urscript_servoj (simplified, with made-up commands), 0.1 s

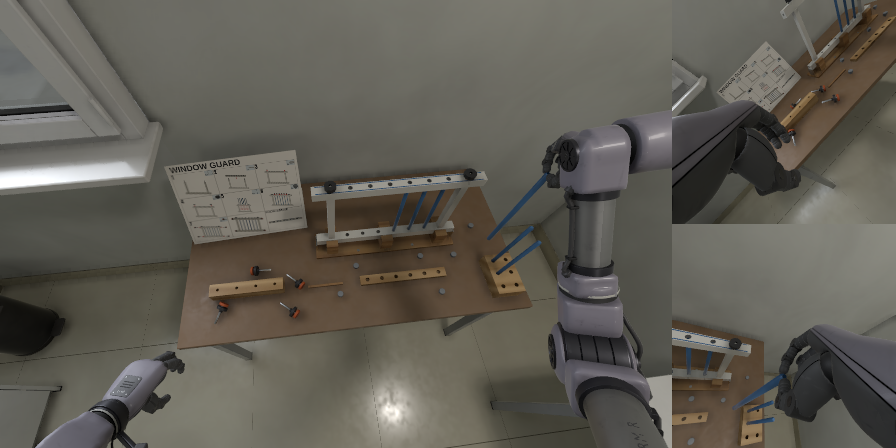R joints 35 31 103 16 -104 26, 560 -475 520, 0 1 -100, 89 -46 0, 0, tips 14 36 108, 22 56 110, 5 45 63, -12 43 56, -28 40 51. L joints -45 46 133 18 -44 22, 289 345 263, 0 0 -100, -97 26 0, 41, tips 15 -19 124, 23 -74 125, 5 -75 126, -11 -40 66, -27 -38 59. Torso joints 614. Base. Head -6 60. Camera 226 -7 990, 50 -6 -87, -11 -99 0
right: servoj([0.6168, 0.5443, 1.7941, 0.2740, -1.8124, 0.4506])
right: rq_move(255)
right: set_thumb([0.014, 0.036, 0.108])
right: set_index([0.022, 0.056, 0.110])
right: set_middle([0.005, 0.045, 0.063])
right: set_ring([-0.012, 0.043, 0.056])
right: set_little([-0.028, 0.040, 0.051])
left: servoj([-0.7926, 0.8106, 2.3206, 0.3149, -0.7593, 0.3829])
left: rq_move(147)
left: set_thumb([0.015, -0.019, 0.124])
left: set_index([0.023, -0.074, 0.125])
left: set_middle([0.005, -0.075, 0.126])
left: set_ring([-0.011, -0.040, 0.066])
left: set_little([-0.027, -0.038, 0.059])
set_torso([0.614])
set_base([0.000, 0.000, 0.0000])
set_head([-0.1112, 1.0459])

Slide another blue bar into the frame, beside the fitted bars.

right: servoj([0.8000, 0.3955, 1.6872, 0.1375, -1.8814, 0.3225])
right: set_thumb([0.018, 0.051, 0.099])
right: set_index([0.021, 0.041, 0.100])
right: set_middle([0.005, 0.044, 0.063])
right: set_little([-0.027, 0.040, 0.051])
left: servoj([-0.7939, 0.8144, 2.3199, 0.3176, -0.7560, 0.3855])
left: set_middle([0.005, -0.076, 0.126])
left: set_ring([-0.012, -0.040, 0.065])
